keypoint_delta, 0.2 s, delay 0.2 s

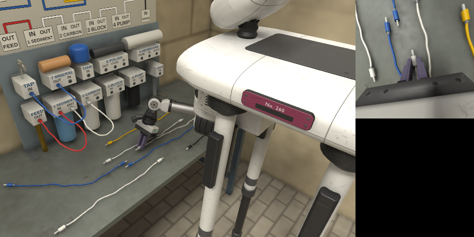R -154 831 1009, -30 90 -31, -72 0 69, 12. Base. Camera 855, 2 55 83, 100 -3 0

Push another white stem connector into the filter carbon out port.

R494408476475499520498500508 B500500500
